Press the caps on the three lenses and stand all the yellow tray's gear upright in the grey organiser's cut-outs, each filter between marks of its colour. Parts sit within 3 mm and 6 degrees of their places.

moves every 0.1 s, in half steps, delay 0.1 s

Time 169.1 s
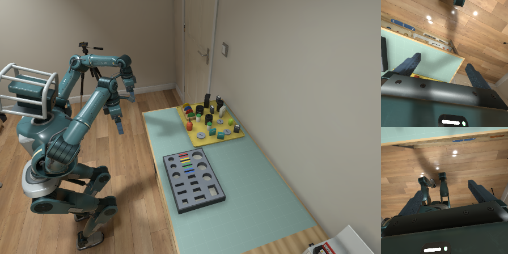C541 R418669443500600500544500410110e394639376 L413680523500600500456500590110e342639543

hold
R500496500 L500496500
R500486500e500486500 L500486500e500486500
R500472500e500470500 L500472500e500470500
R500458500e500458500 L500458500e500458500
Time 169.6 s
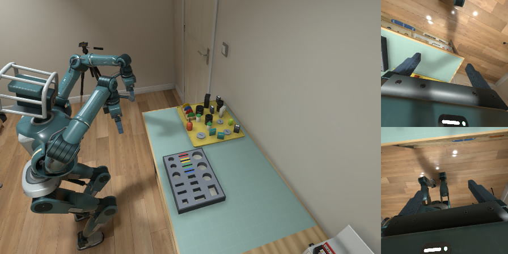C541 R418666443500600500544500410110e394636376 L413677523500600500456500590110e342636542

R500448500e499454503 L500448500e501456497
R500448500e499456503 L500448500e501456497
R500454500e501456502 L500454500e502458499
R500458500e500458500 L500458500e500458500
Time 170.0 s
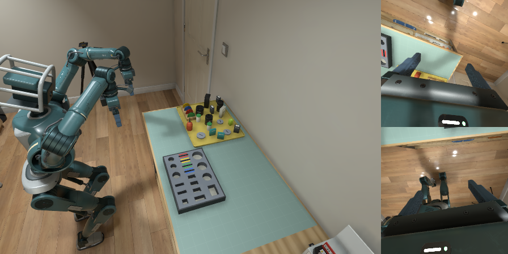C541 R418655443500600500544500410110e394627376 L413667523500600500456500590110e342627542

R500460500e500458500 L500460500e500458500
R500458500e500458500 L500458500e500458500
R500460500e500458500 L500460500e500458500
R500458500e500458500 L500458500e500458500
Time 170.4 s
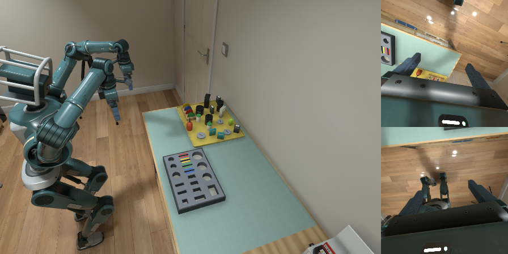C541 R418648443500600500544500410110e394620376 L413659523500600500456500590110e342621542

R500458500e500458500 L500458500e500458500
R500460500e500458500 L500460500e500458500
R500460500e500458500 L500460500e500458500
R500466500e501460497 L500466500e499458503
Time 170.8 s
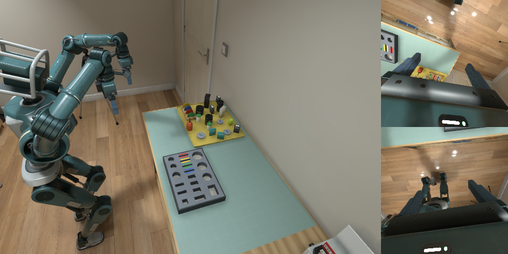C541 R418638443500600500544500410110e394609376 L413649523500600500456500590110e342610542

R500478500e502470496 L500480500e499468506
L500494500
hold
R500500500
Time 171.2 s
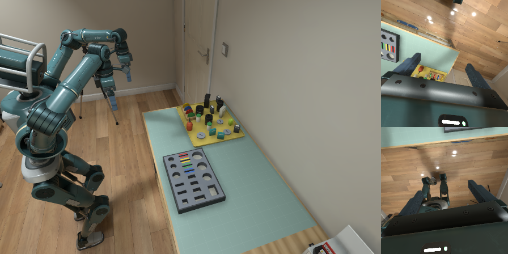C541 R418636443500600500544500410110e394605376 L413647523500600500456500590110e342606543

hold
hold
L500498500 B500500499
B502501494
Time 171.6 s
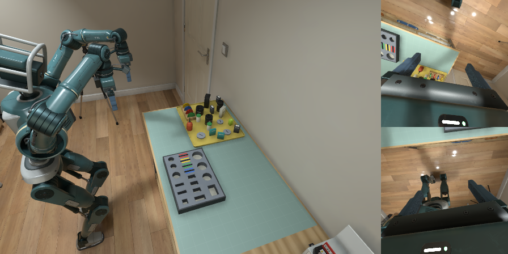C541 R418636443500600500544500410110e394605376 L413647523500600500456500590110e342606543

B504502486
B507504478
B509505469
B512506462
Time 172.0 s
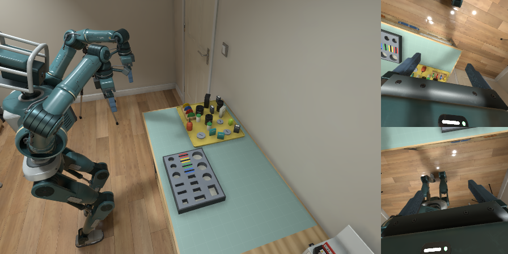C541 R419635440500600500539500408110e391605374 L419647520500600500461500592110e349606543

B514507454
B516509447
B518510440
B520510435
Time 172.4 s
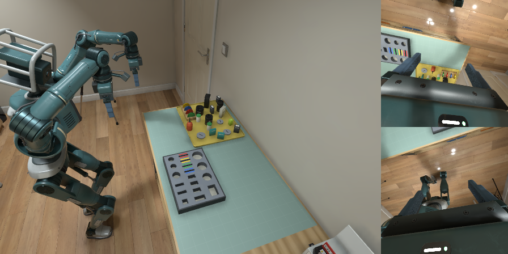C541 R420635431500600500527500404110e385605370 L430647511500600500473500596110e362606543

B522510429
B524511424
B525512421
B526512417
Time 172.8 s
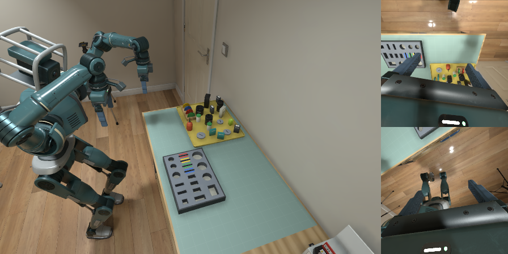C541 R420635416500600500503500400110e370605364 L449647491500600500497500600110e392606537

B526512415
B527513414
B527513413
B527512414
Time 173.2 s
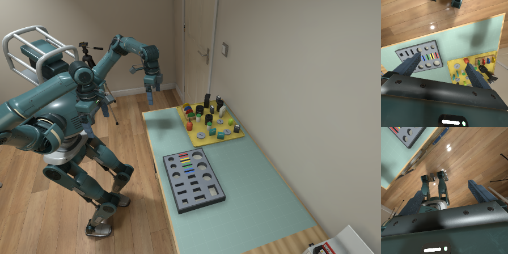C541 R416635400500600500478500402110e355605362 L462647465500600500521500598110e419606525

B526512415
B525512417
B525512419
B524512422
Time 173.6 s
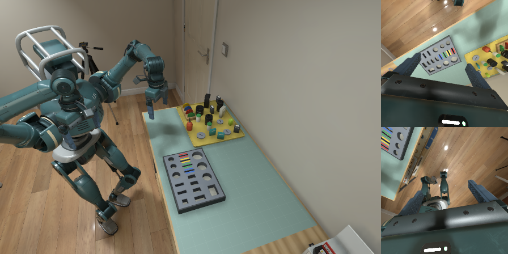C541 R408635386500600500455500411110e340605364 L468647438500600500544500590110e441606506

B522511427
B521510432
B519509438
B517509445
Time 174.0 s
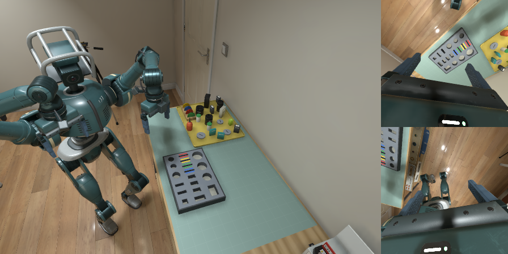C541 R399635376500600500438500421110e328605368 L469647415500600500561500579110e455606487

B515508451
B513507459
B510505466
B508504474
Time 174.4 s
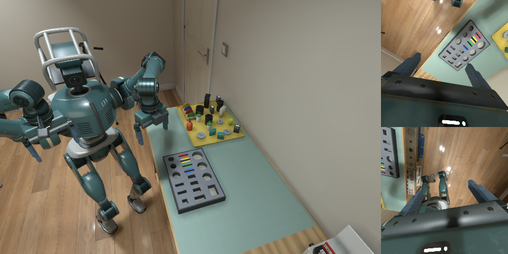C541 R393635371500600500429500430110e321605372 L467647401500600500571500571110e462606474

B505503482
B503502491
hold
hold
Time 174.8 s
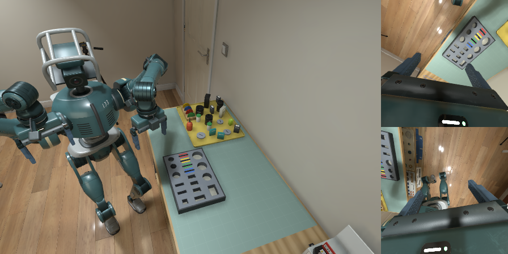C541 R391635370500600500427500432110e319605373 L466647397500600500573500568110e464606471

hold
hold
L503500501500498500500
L510500501498494501500
L524502501495484503500e517510508
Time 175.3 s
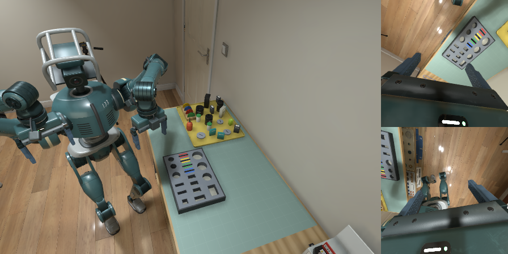C541 R391635370500600500427500432110e319605373 L467647397500600499572500570110e464606471

L543504504493472504500e530518514
L562508508491460508500e542526521
L580512513489448509500e550534527
L598518521489436512500e556542536
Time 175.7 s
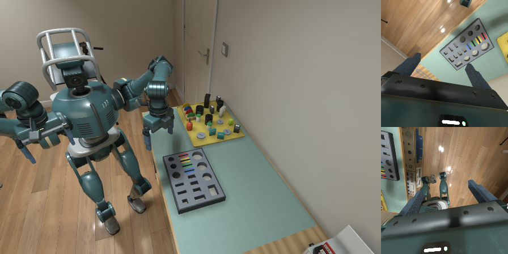C541 R391635370500600500427500432110e319605373 L479648399496600493550508586110e472611475

L614524530488426515500e560550542
L630536541487416517500e564560552
L642546557490406518500e561566559
L650558576493398519500e556570566
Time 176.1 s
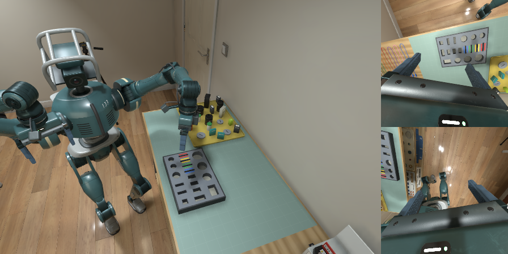C541 R391635370500600500427500432110e319605373 L505655407492598481492519598110e485623485

L654568597494392520500e551574577
L652580617495388522500e542576585
L646588637498384523500e533576586
L637594657502382522500e519574590
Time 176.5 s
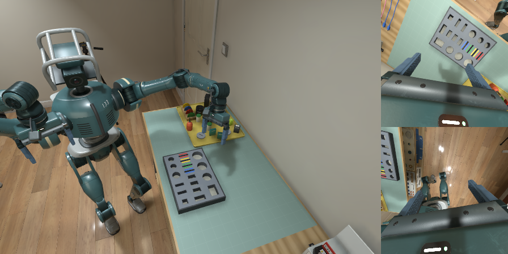C541 R391635370500600500427500432110e319605373 L537672430495596472421514560110e494639502

L622594674506382520500e509568589
L603592685506386517500e502562589
L582586689507392515500e490554589
L564576687507400512500e485544581
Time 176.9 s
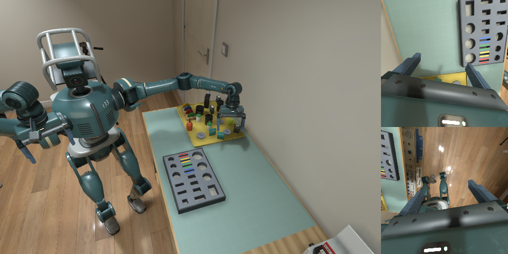C541 R391635370500600500427500432110e319605373 L559691468504597476401500483110e495652521

L546566677509408511500e478536571
L531554665510418508500e478528562
L516542644509432504500e479520556
L507532619508446502500e480514546
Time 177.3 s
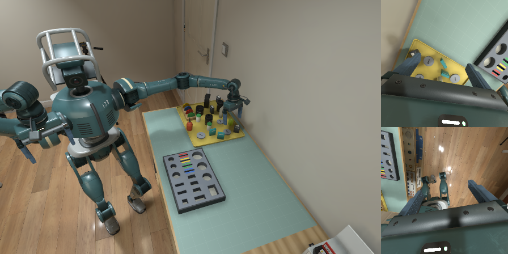C541 R391635370500600500427500432110e319605373 L566703503510599487428498431110e491658534

L502522589506460501500e485510533
L502512556506474501500e492506517
L502506525503488501500
hold
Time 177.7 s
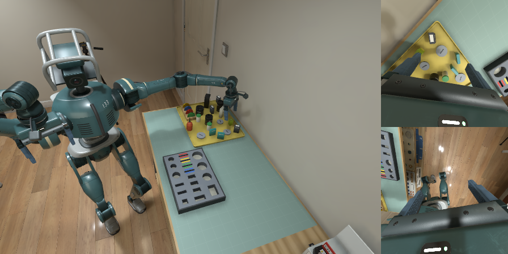C541 R391635370500600500427500432110e319605373 L567706516511599492444500417110e488659539

L500500500
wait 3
L500502500
L500526500
L500564500
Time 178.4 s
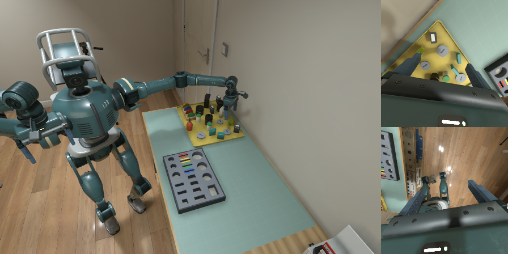C541 R391635370500600500427500432110e319605373 L567706516512599492444500417110e488660539

L499592503
L499600503500500500460
L498596501502500499460
L500588500502500499460
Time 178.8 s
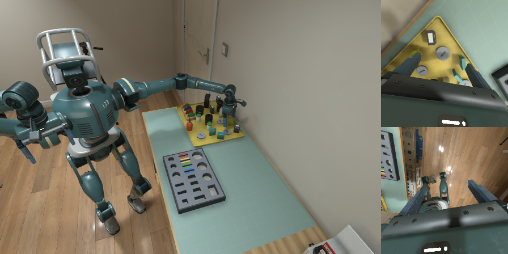C541 R391635370500600500427500432110e319605373 L567725516511599492444500417103e488664539

L500568500500500500468
L500544500
L500522500
hold
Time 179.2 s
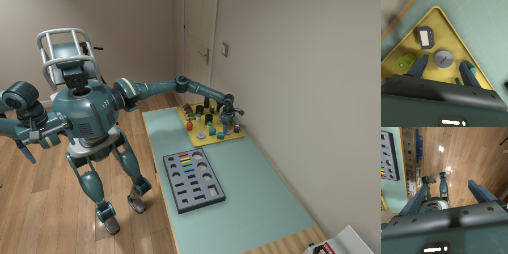C541 R391635370500600500427500432110e319605373 L567737517511599493444500417067e489667537

hold
L500500500
L498502504
L496508505
L498520504
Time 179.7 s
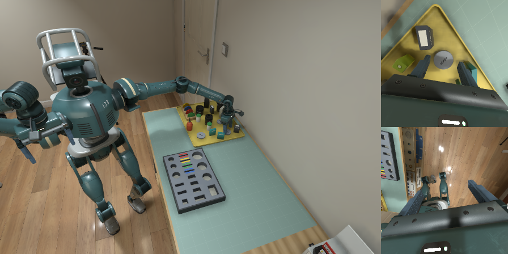C541 R391635370500600500427500432110e319605373 L566738517512599493444500417067e489667537

L498530501
L500526500
L501516502
L500506500
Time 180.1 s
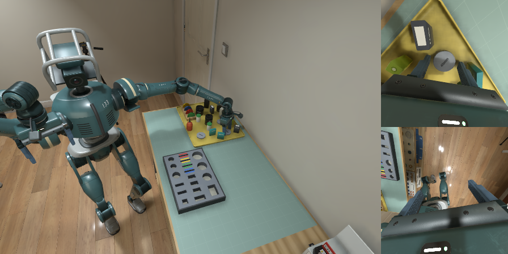C541 R391635370500600500427500432110e319605373 L566743517511599493444500417067e489668536

hold
hold
L501500502502500499473
hold
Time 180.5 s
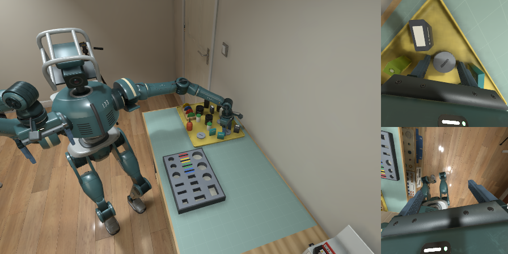C541 R391635370500600500427500432110e319605373 L566743517512599493444500417067e489668536

hold
hold
hold
hold
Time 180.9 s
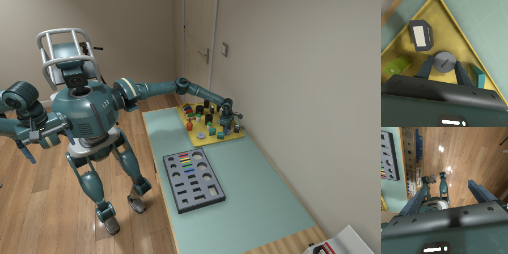C541 R391635370500600500427500432110e319605373 L566743517512599493444501417051e489668536

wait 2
L498484501
L495466503
L481444515
L462430529
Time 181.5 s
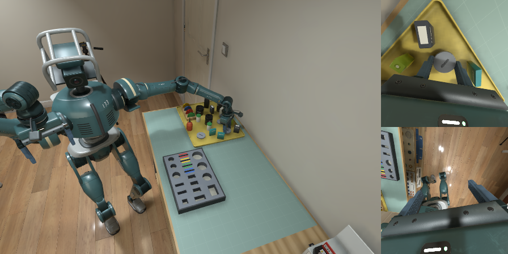C541 R391635370500600500427500432110e319605373 L565737518512599493444501417051e487666540

L443428545
L430440554
L423456561
L419468563e424490574
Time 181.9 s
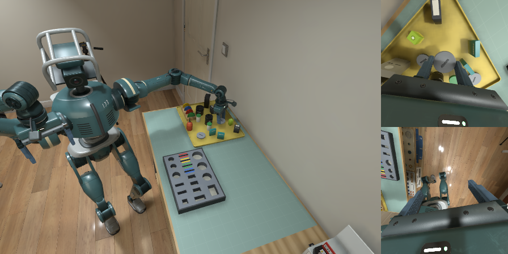C541 R391635370500600500427500432110e319605373 L551724529513599494444502417051e474661557

L423482561e425494562
L432496553e431494548
L453510537e455498531
L475516521e478502514
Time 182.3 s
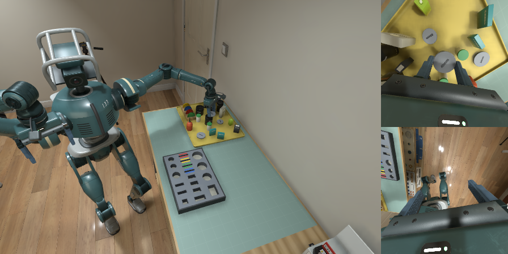C541 R391635370500600500427500432110e319605373 L537723540512599493444501417051e461660568

L493514507e495500503
L498506501
hold
hold
L500504500498498501500
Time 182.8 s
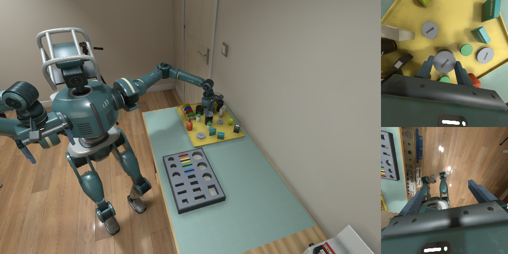C541 R391635370500600500427500432110e319605373 L536724541512599493444501417051e460660568

L499510498
L499514498
L499516498
L500520500
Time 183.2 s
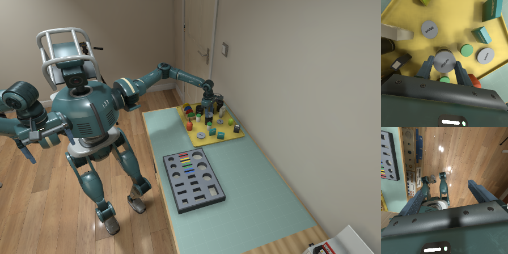C541 R391635370500600500427500432110e319605373 L536727541512599493445500417051e460660568

L500524500
L500526500
L500534500
L502538499
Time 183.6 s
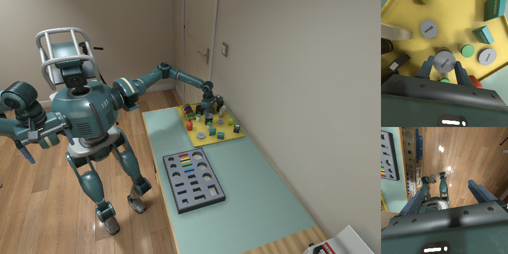C541 R390635369501600500427500432110e319605373 L536728540513599493445501417051e460660568

L500540500
L500540500498502504500
hold
hold
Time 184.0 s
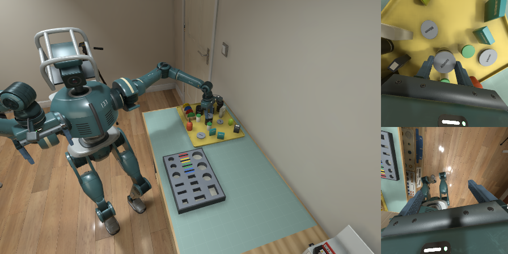C541 R390636369501600500427501432110e319605373 L536728540514599493445502416052e460660568

L500528500
L500516500
L500506500
L500498500
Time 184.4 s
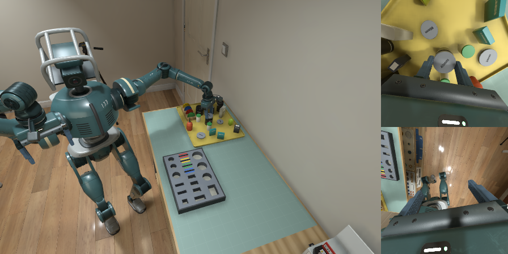C541 R390636369500600500427500432110e319605373 L536728541513599493445502417052e460660568

L499494498
L499490498
hold
hold
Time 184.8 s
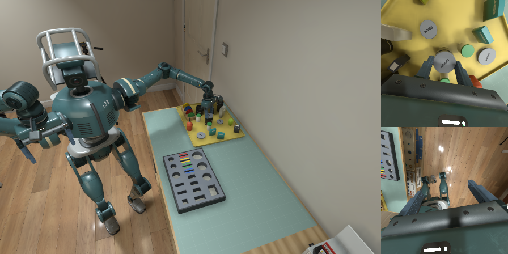C541 R391635370500600500427500432110e319605373 L536727540512599492444500417052e460660568

hold
L500502500
L500506500502500499510
L500506500
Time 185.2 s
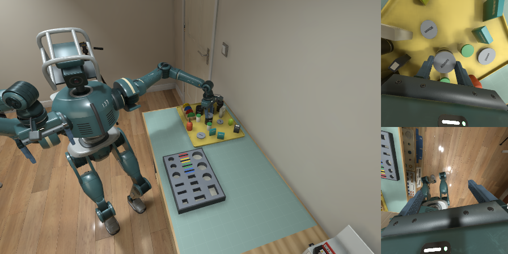C541 R391635370500600500427500432110e319605373 L536728541512599492445500417052e460660568

hold
hold
L500498500
L499486498
L497472495
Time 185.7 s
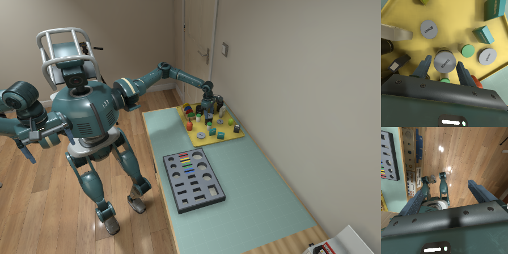C541 R391635370500600500427500432110e319605373 L536728541512599493444501417062e460659568

L487468473502500503500
L476476444504500507500e507502496
L466490417505500508500e517504489
L459502403506500510511e528508485
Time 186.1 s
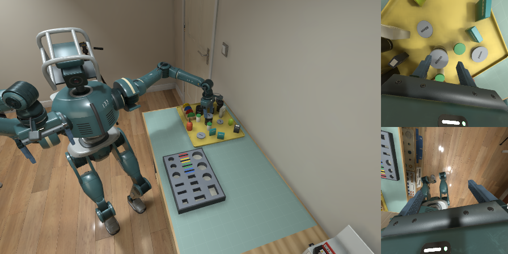C541 R391636370500600500427500432110e319605373 L533722533510599495445501417062e461659567

L457520402506500513500
L461536404505500511500
L466558424505500508500
L477566446503500505500
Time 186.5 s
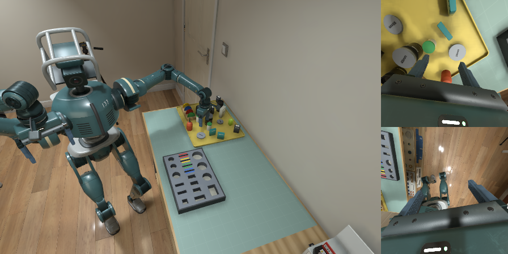C541 R391635370500600500427500432110e319605373 L524727513502600499445500417073e469660562

L486558471
L494542487
L499520498
L500506500
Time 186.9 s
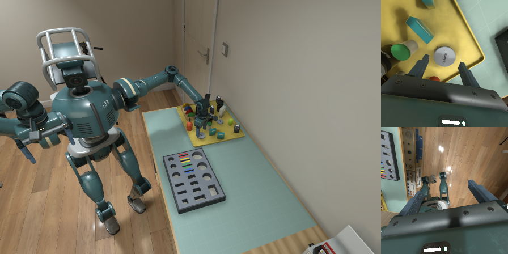C541 R391635370500600500427500432110e319605373 L522738507500600500445500417073e473661559

hold
hold
hold
L500518500501502502500
L503532501
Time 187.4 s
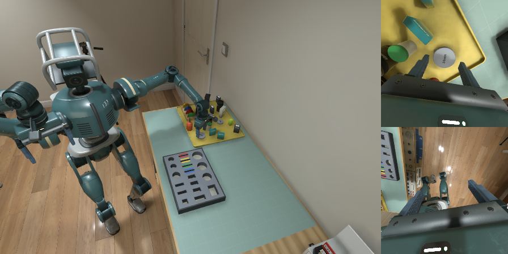C541 R391635370500600500427500432110e319605373 L522738507501600500445500417073e473661559

L502532499
L500518500
L498508501
hold
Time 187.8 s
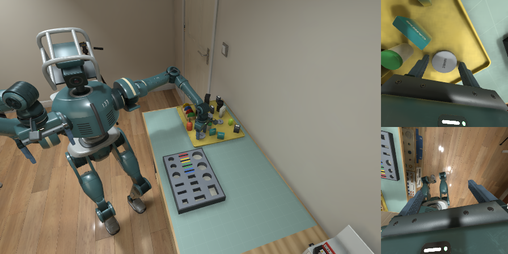C541 R391635370500600500427500432110e319605373 L522743507500600501444500417073e474661557

hold
L502500499500500500473
hold
hold
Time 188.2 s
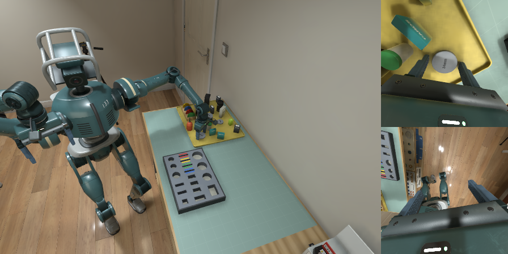C541 R391635370500600500427500432110e319605373 L522744507500600501444500417067e474661557

hold
hold
hold
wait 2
L498482501
